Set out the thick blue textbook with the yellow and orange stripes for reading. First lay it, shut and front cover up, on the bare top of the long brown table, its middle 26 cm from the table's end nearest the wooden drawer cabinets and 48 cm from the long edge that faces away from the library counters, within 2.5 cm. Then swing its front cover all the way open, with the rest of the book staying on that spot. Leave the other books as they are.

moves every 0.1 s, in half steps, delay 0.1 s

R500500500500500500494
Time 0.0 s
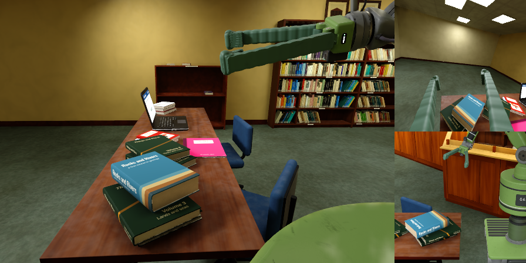C518 R513496378403514520515469594140e566406312

R502516504492504503500
R503540510479510510489
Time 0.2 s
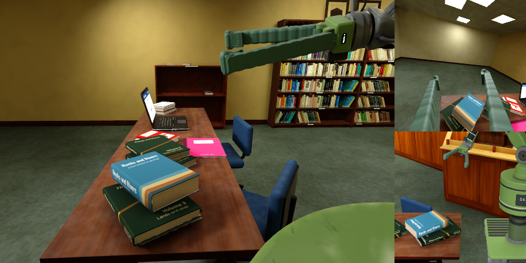C518 R513496378403514520515470594140e566406312

R504556517472514515500
R504560517470514515483
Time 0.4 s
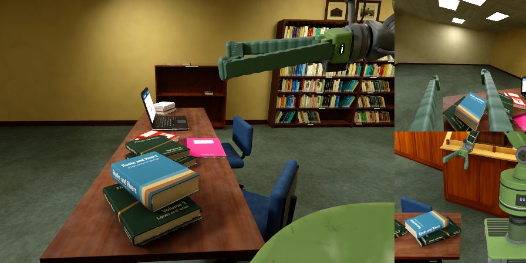C518 R514500379403513522519477595140e568409314

R502558514468514512500
R500558514468514512487
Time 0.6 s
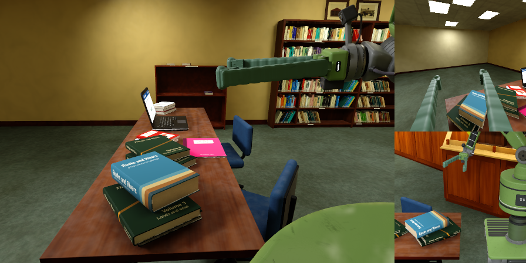C518 R514508382404509527526493596127e571414319

R502558514470514515500
R502560514470514515494
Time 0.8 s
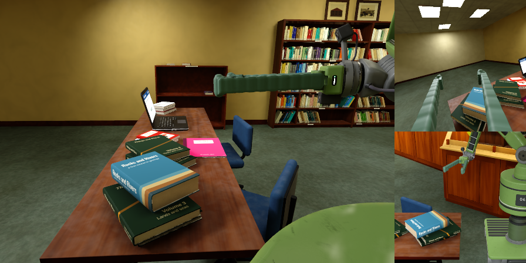C518 R514515383405507531531506595118e573419323

R501560512470512515500
R501558512470512515493
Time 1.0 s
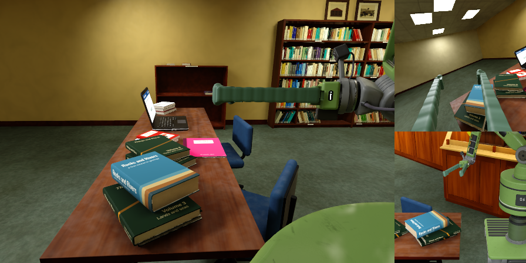C518 R515520384406505534534515593114e576425327

R502558516470514517500
R502558514470514517493
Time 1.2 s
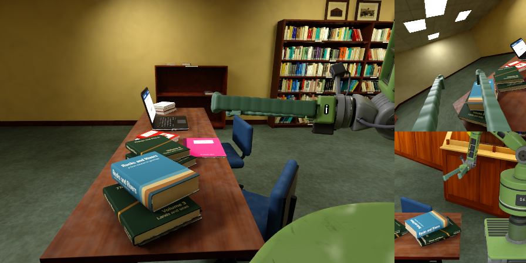C518 R515528386408503538537531587107e578431330

R500560514470512517500
R500562514470512517492
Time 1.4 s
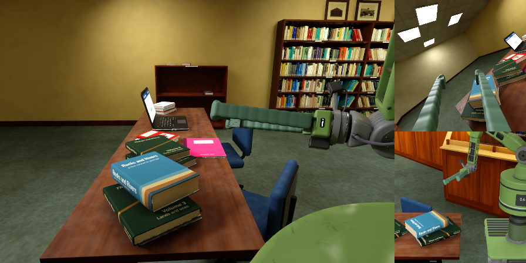C518 R515534388409501543539544581101e579438334

R502562514470514517500
R504560515472514517492
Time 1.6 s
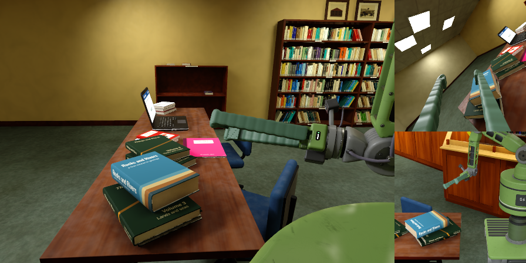C518 R515541390411499546538556574095e580445337

R504562515472514519500
R504564515472514519493
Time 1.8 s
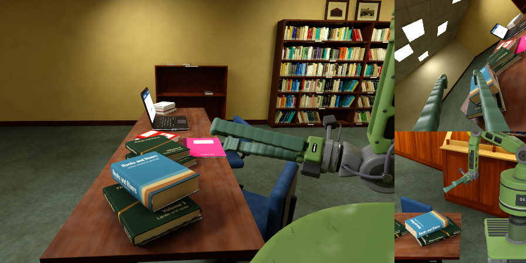C518 R515548391414498551537566566089e581452339

R506562515474514519500
R505562513473514521493
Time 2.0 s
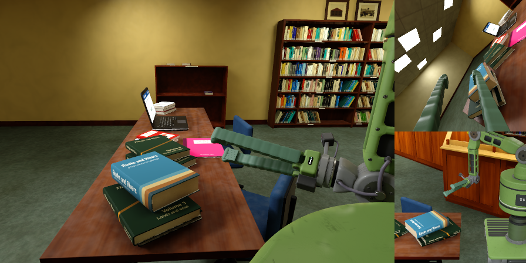C518 R516555393417497555535575556084e582460341

R505564513473514521500
R502562514473514521500
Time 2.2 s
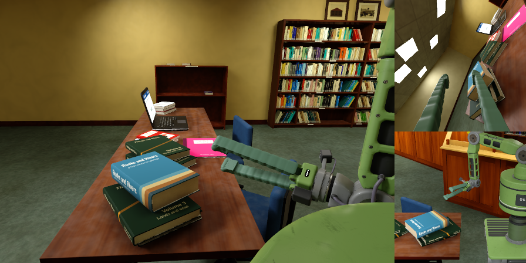C518 R516560394419496558531581549079e582467343

R500560514473514521500
R499562512473514521500
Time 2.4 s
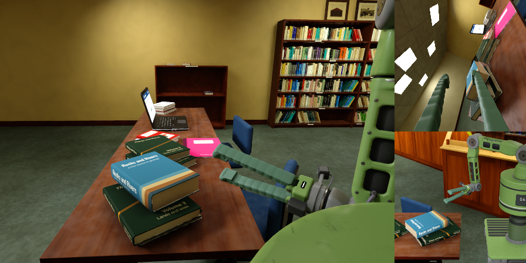C518 R517569396423495564524590537078e582475345

R499564512473514521500
R499564510475512523500
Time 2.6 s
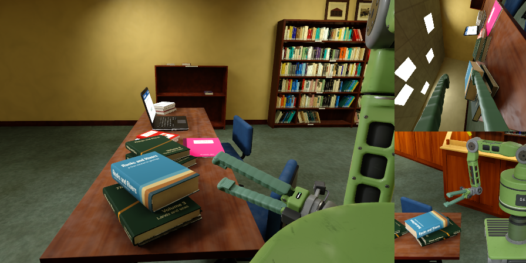C518 R517576397427495568518595527078e580482346

R497564510475512523500
R495562507475512525500
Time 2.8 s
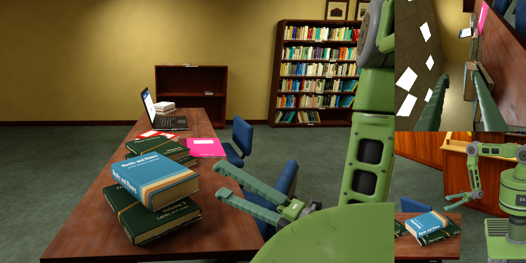C518 R516583398430494571509598517078e579490347

R495550506480510520500
R496532502489508511500
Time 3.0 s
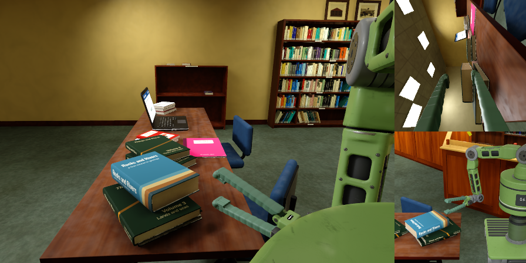C518 R516590399433494574500600508078e576497348

R498514502493506505500
R500506500
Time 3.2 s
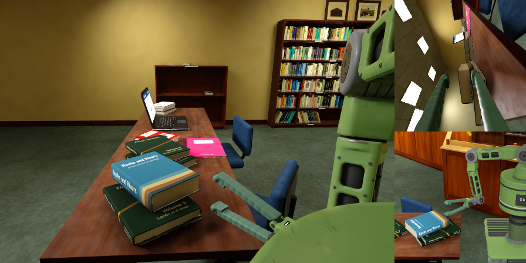C518 R515593399435494576497600505078e574501348

hold
hold
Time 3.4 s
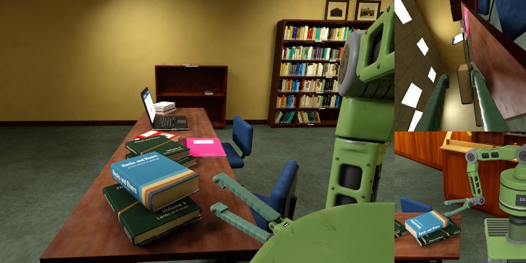C518 R515593399436495576496600504078e574502348

hold
hold
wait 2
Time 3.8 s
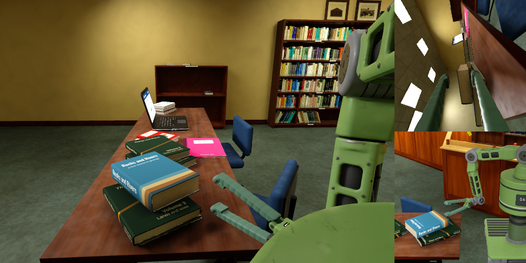C518 R515593399436495576497600504078e574502348

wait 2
R480500518
R460502534
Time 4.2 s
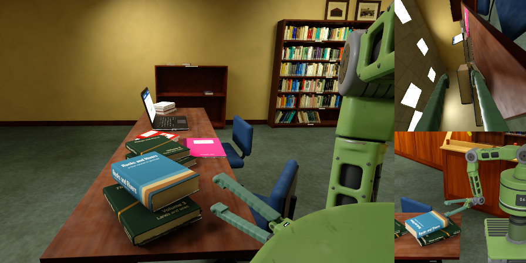C518 R515593399436495576497600504078e574502348

R449502540
R451500541
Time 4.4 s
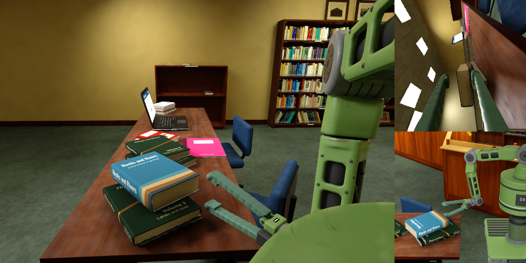C518 R510593404435495576497600504078e568502350

R455500543
R457500541
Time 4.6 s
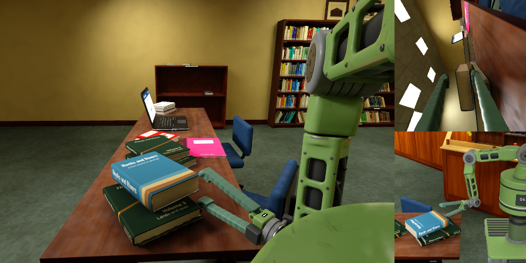C518 R504593409435494576496600504078e561501352

R461500540
R463500540
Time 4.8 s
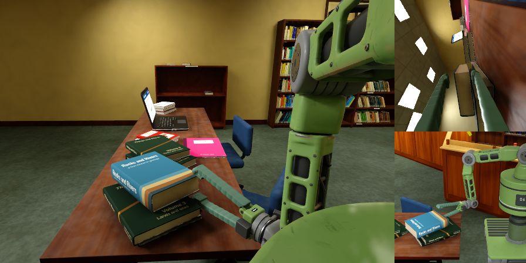C518 R500593414435494576496600504078e555501354

R465500542
R465500540
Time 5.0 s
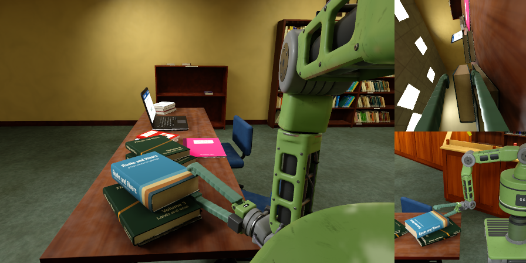C518 R496593418435494576496600504078e550501355

R465500540
R465500540
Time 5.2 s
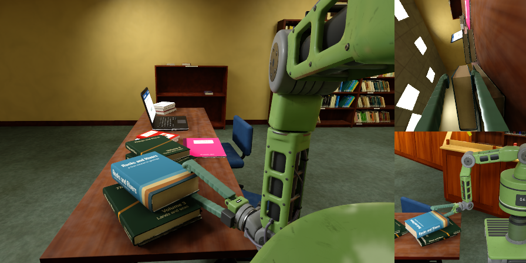C518 R492593423435494576496600504078e546501355

R463500540
R467500539
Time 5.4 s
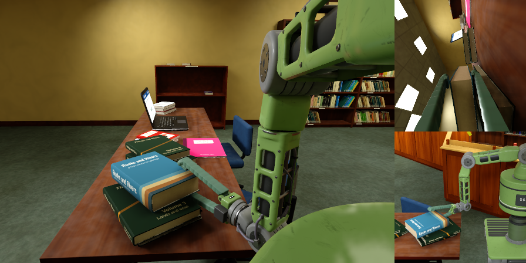C518 R488593428435494576496600504078e542502356

R481500524
R495500507
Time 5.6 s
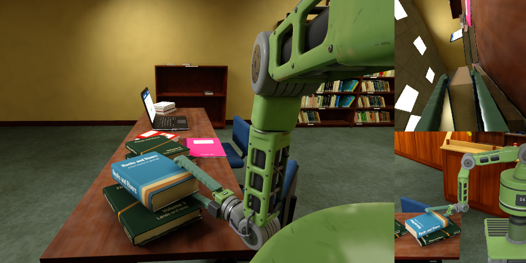C518 R484593432435494576496600504078e538502356

hold
R500500500500500500462
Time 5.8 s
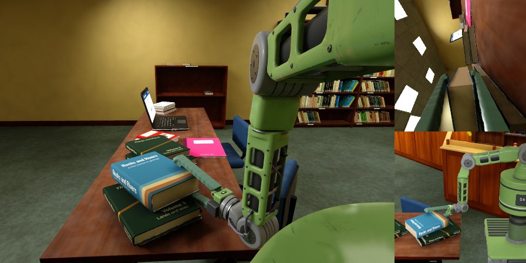C518 R484593432435495576496600504078e537502356

R500500500
hold
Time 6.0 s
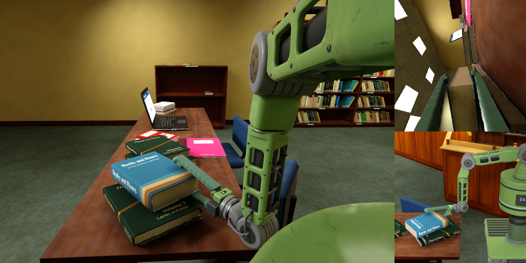C518 R484593432435495576496600504078e537502356

hold
hold
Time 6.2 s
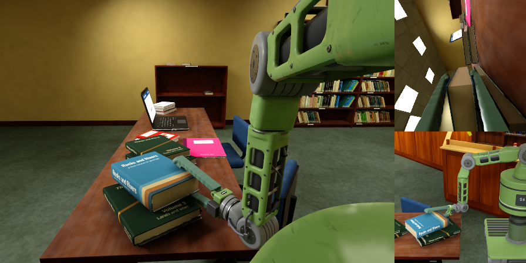C518 R484594432435495576496600504069e537502356

hold
hold
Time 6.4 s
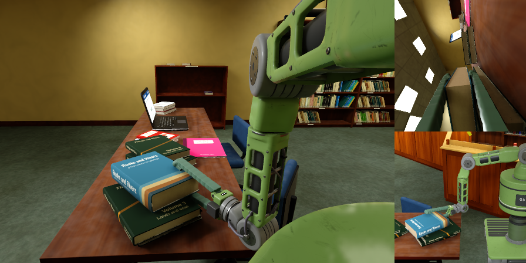C518 R484594432435495576497600504061e537503356

hold
R500490502
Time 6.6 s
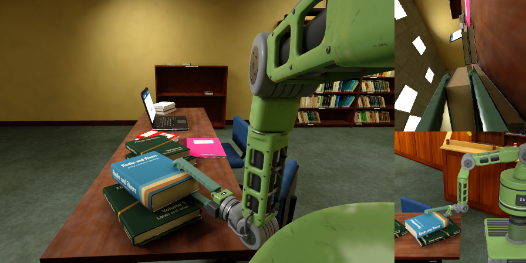C518 R484594432435495576497600504061e537503356

R502478502497500506500
R506462505497500510500
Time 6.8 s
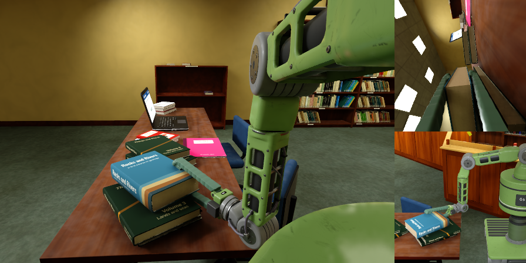C518 R484594432435495576498600504060e537502356

R507450507498500516500
R507450507498500522500
